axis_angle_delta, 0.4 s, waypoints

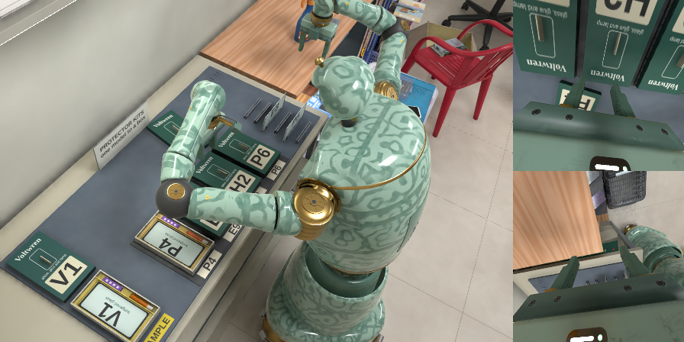R 422 -397 973, 0 0 -100, -100 -2 0, 75. L 501 130 900, 0 1 -100, 4 100 1, 46. Base. Camera 37 847 1898, 24 -58 -78, -86 -50 11

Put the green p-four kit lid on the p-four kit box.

right position: 0.0 0.0 0.0
left position: 15.3 -5.0 0.0; rotation: 0.01 -0.09 -1.00 6.9
base: 0.0 0.0 0.0
